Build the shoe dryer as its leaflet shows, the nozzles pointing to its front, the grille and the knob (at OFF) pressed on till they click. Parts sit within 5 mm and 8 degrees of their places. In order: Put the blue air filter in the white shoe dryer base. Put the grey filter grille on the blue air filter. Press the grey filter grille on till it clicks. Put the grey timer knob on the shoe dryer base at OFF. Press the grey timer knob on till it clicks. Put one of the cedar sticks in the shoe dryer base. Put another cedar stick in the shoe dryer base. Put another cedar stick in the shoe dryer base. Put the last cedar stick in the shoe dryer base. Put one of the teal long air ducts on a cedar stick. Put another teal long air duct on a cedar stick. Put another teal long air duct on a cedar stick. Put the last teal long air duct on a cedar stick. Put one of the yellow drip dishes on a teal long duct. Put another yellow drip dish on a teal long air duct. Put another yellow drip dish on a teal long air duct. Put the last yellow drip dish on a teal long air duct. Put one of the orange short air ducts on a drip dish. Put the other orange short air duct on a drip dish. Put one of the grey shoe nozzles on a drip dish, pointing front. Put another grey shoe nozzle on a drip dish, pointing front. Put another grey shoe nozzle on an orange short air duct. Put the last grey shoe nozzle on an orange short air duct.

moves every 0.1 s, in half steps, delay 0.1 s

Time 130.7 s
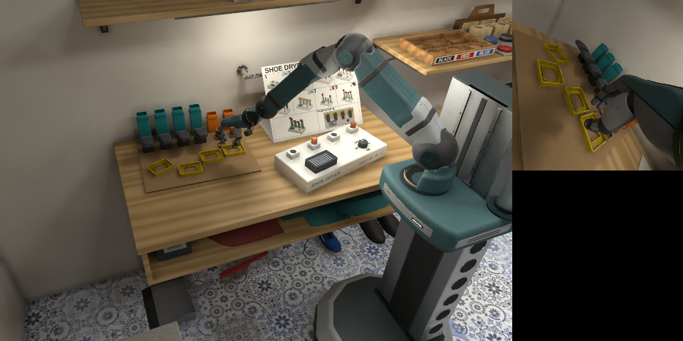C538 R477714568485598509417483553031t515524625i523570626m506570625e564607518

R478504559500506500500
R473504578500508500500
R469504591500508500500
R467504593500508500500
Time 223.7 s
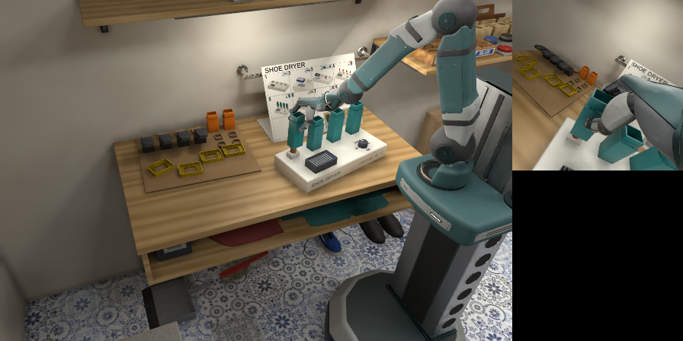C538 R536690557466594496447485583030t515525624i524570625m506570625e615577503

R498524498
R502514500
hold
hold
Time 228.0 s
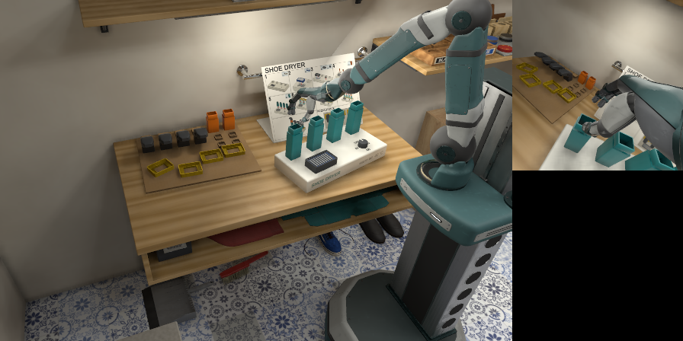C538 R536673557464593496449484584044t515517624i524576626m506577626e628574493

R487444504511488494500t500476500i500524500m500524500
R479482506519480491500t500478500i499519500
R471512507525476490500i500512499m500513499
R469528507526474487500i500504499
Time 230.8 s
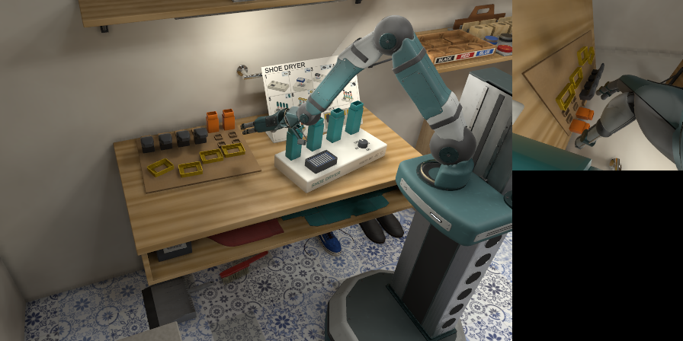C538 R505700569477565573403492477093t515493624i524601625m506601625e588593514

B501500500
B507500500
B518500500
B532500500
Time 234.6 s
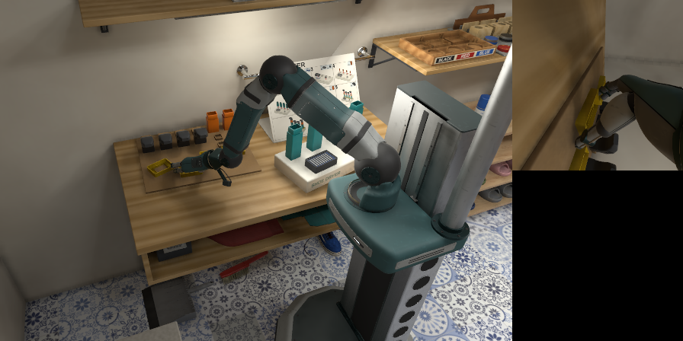C538 R443729549477565573403492477093t515493624i524601625m506601625e515615501

hold
Rt500506500i500494500m500494500
Rt500510500m500489500
Rt500504500i500495500m500495500
Rt500504500i500495500m500495500
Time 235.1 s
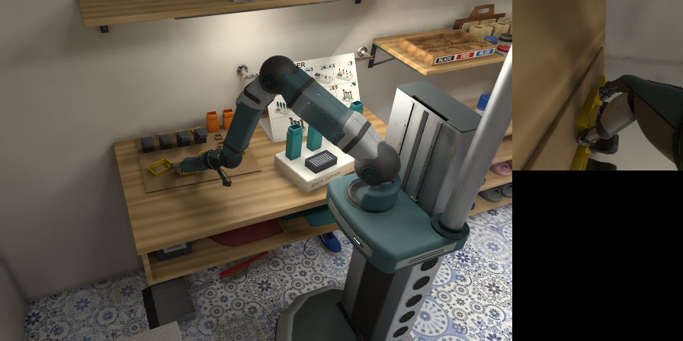C538 R443729549477565573403492477079t515500625i524595625m506594625e515615501

Ri500497500m500498500
Rt500509501i500496501m500496500
Rt500513501i499494501m500494500
Rt501513501i499493501
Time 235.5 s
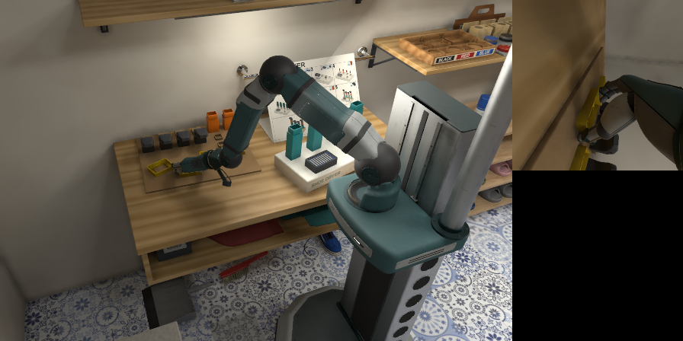C538 R443729549477565573403492477074t515503625i524594626m506590625e515615501

Rt501512500i499491500
Rm500495499
hold
Rm500495500
hold
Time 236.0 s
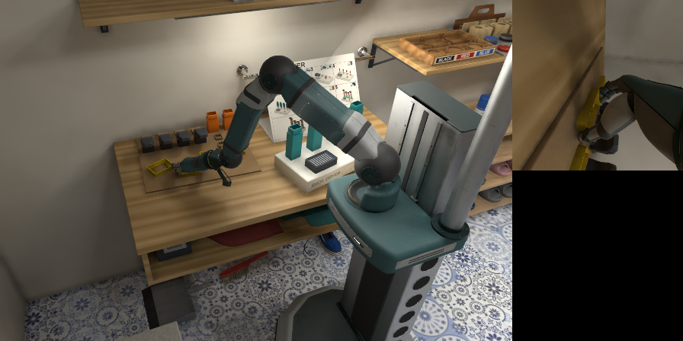C538 R443729549477565573403492477074t515502625i524593625m506590625e515615501

R500496500
R500480500
R497460496
R477440486500496500500
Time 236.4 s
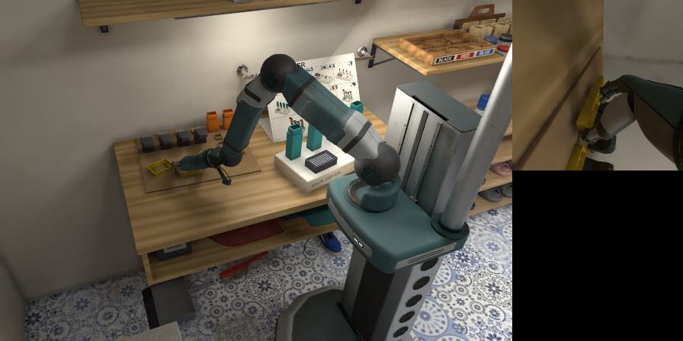C538 R442725549477565573403492477074t515502625i524593625m506590625e517612500

R455432473498492500500
R437436462498490500500
R423442455500488500500
R418444451500486500500
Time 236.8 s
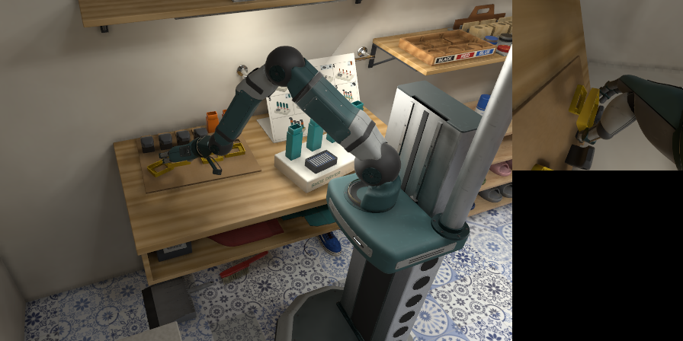C538 R430712542472565571405491470074t515502625i524593625m506589625e518606493

R416446450500486500500
R416446450500488500500
R416444450498488500500
R416444448500488502500
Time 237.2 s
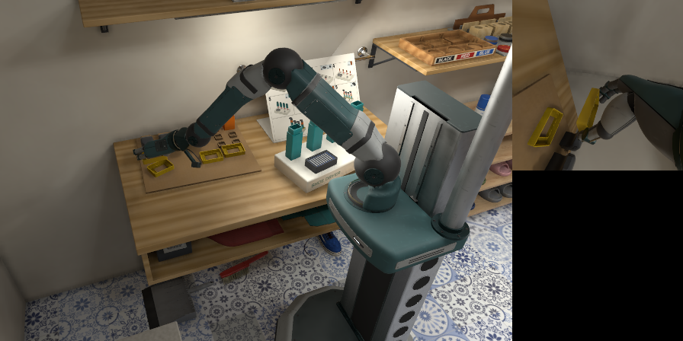C538 R412700531466566567408492461074t515502625i524593625m506589625e516605487

R418446447500488502500
R418446447500488500500
R418446449500488500500
R420448451500490502500
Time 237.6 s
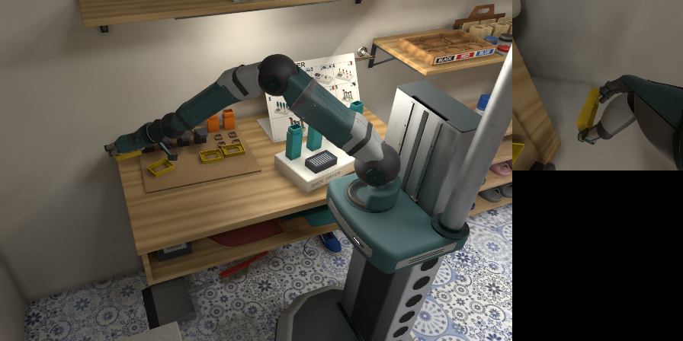C538 R394688521460565564412492454074t515502625i524593625m506589625e512608482

R425452454500490502500
R443462463500492500500
R463474474
R481488487500498502500
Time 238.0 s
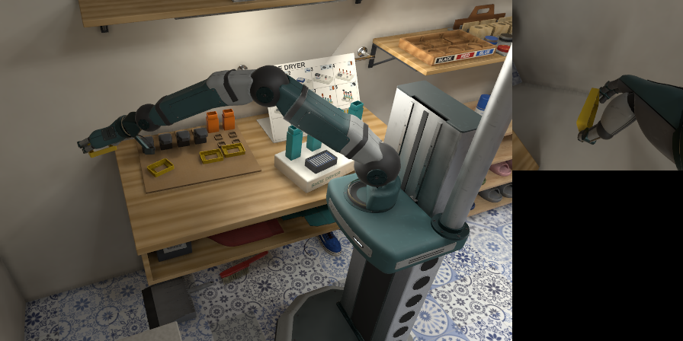C538 R381680513457565562414492449074t515502625i524593625m506590625e508613480

R493496493
hold
hold
hold
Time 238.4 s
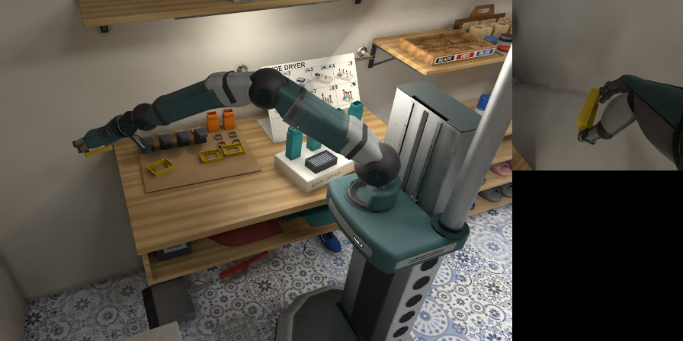C538 R380680512456565562415491449074t515502625i524593625m506590625e508614479

B497500500
B492500500
R502498502 B487500500
B482500500
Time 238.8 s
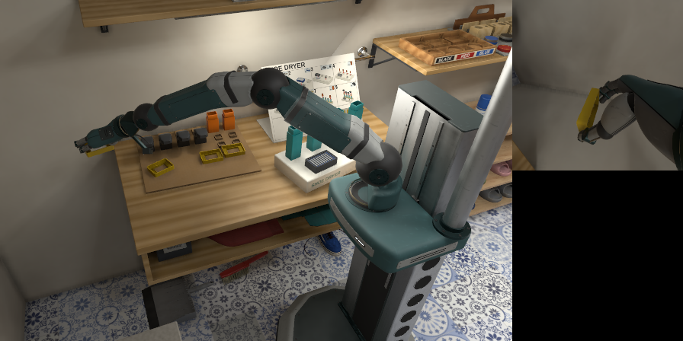C538 R383680514456565562415491449074t515502625i524593625m506590625e510614481

B476500500
B470500500
B465500500
B461500500
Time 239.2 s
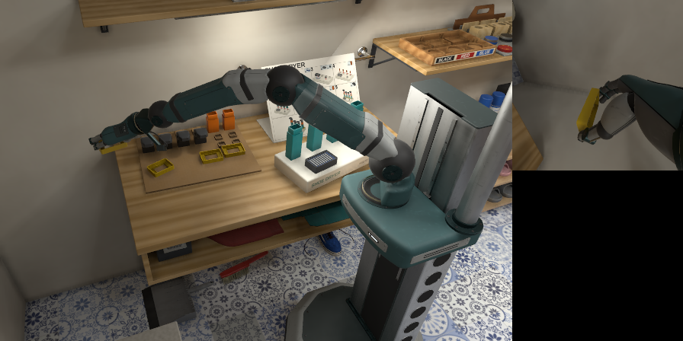C538 R394679518456565562415491449074t515502625i524593625m506590625e522614485

B456500500
B452500500
B448500500
B444500500
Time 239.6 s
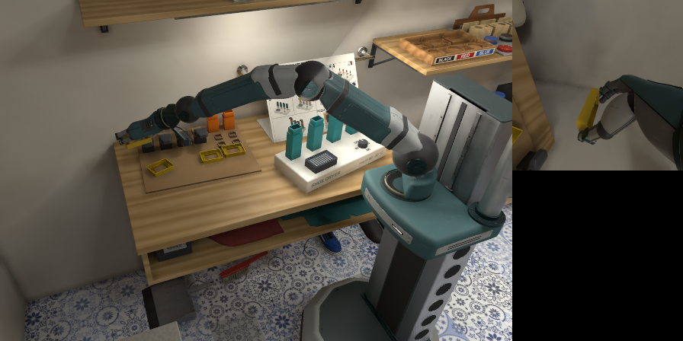C538 R411679525456565562415491449074t515502625i524593625m506590625e535614491

B440500500
B437500500
B434500500
B431500499
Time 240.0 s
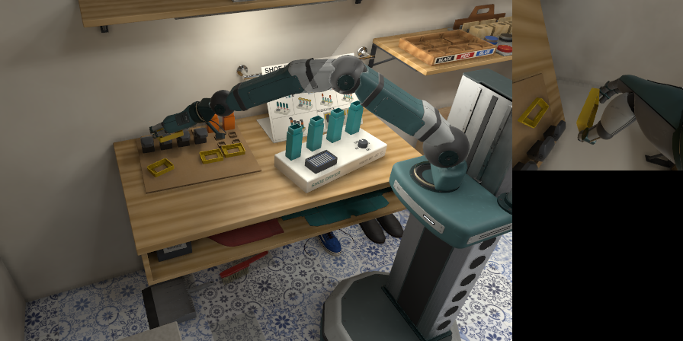C538 R438679536456565562415491449074t515502625i524593625m506590625e566614503

B429500499
B427500500
Rt500512500i500493501m500496499 B427500500
B426500500
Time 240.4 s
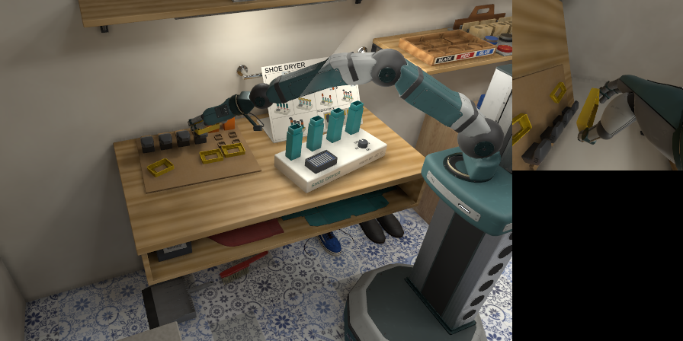C538 R464679546456565562415491449074t515502625i524593625m506590625e587614512

B425500500
B424500500
Rt501510501 B425500500
B426500500
